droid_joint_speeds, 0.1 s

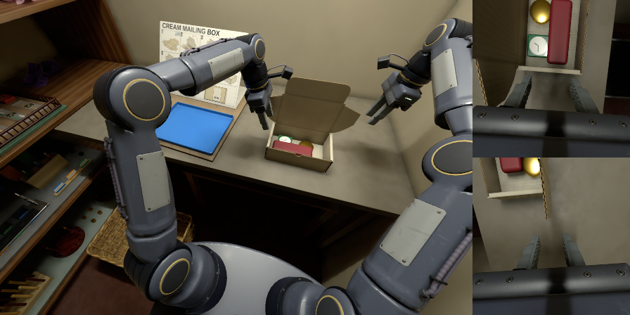R joints 3 46 13 29 -19 106 -89, 604 -269 168, -1 19 -98, 100 -1 -1, 34. L joints -15 34 6 68 -3 77 -71, 536 51 138, 2 -35 -94, -100 2 -3, 59. Torso joints 359. Base. Head 16 52. Camera 46 20 546, 59 17 -79, 28 -96 0

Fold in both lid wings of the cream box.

[0.00, 0.00, 0.00, 0.00, 0.00, 0.00, 0.00, 0.69, 0.84, -0.06, 0.20, -0.27, 0.68, 0.24, -0.82, 0.47, 0.000, 0.000, 0.000, 0.00, 0.00, 0.00]
